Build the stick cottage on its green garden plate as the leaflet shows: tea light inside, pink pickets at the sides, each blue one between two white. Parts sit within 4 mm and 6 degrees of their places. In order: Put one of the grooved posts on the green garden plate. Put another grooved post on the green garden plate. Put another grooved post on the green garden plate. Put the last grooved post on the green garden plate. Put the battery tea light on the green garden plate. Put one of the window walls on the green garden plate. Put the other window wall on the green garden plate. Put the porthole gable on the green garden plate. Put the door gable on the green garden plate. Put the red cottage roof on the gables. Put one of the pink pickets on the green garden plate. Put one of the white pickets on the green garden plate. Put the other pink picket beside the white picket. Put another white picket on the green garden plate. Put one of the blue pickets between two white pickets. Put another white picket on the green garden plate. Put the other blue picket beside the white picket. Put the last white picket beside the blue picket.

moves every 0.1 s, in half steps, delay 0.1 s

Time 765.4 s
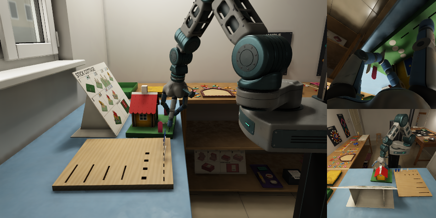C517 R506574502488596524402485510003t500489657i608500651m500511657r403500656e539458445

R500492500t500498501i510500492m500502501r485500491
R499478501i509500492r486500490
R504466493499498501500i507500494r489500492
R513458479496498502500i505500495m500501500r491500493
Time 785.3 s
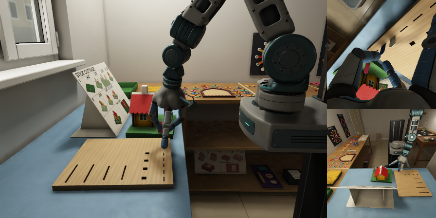C517 R497569443485596522401485500013t500484657i624500638m500516657r376500638e546448410

hold
hold
R503510500500498506500
R506520500501496511500
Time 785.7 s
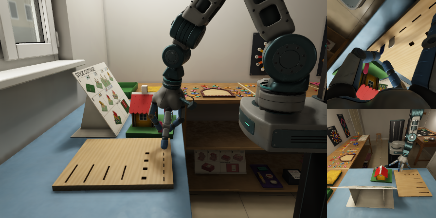C517 R497569442485596522401485500013t500484657i624500638m500516657r376500638e546448410

R506526500
R503528500499500504500e488514508
R500518500e493512505
R500506500500500500500
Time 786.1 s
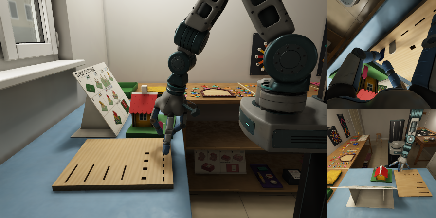C517 R498574442479595522402479498013t500484657i624500638m500516657r376500638e544450411

hold
Rt500504500m500496500
hold
Rt500504500m500496500
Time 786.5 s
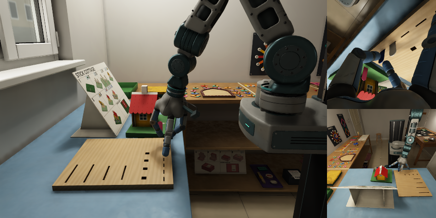C517 R498575442479595522402479498013t500484657i624500638m500516657r376500638e544451411

Rt500504500m500495500
Rt500504500
Rt500504500m500495500
R500498500t500504500m500495500
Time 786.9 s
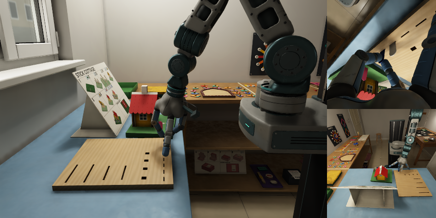C517 R498575442479595522402479498001t500490657i624500638m500510657r376500638e544451412

R500488500t500502498i499500501m500495497
R501474501t500507495i495500505m500488492r503500503
R502454513500502497500t500512492i493500506m500481487r506500506
R503442532498504496500t500513492i493500506r507500506
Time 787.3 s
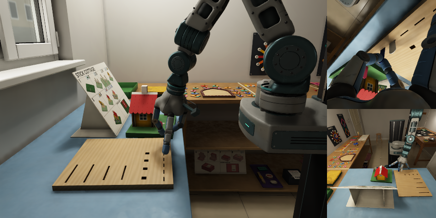C517 R498573442479595522402479498000t500491657i624500638m500508658r376500638e546449411

R505448561498506493500t500512493i493500505r508500506
R508464585499508489500i493500505r507500506
R510492597501510487500i493500505r507500505
R510516597501510487500i493500505r507500505
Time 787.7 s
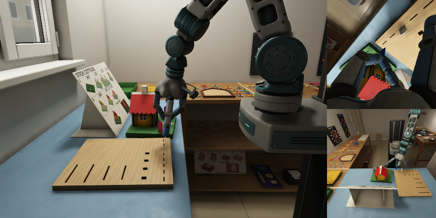C517 R499563451484596522401483501000t500492656i615500645m500507656r384500645e550446413

R508530587499510489500i493500505r506500504
R506534575501508490500i493500504r506500503
R505528555501506493500
R502516534501504496500i496500502m500482488r504500502
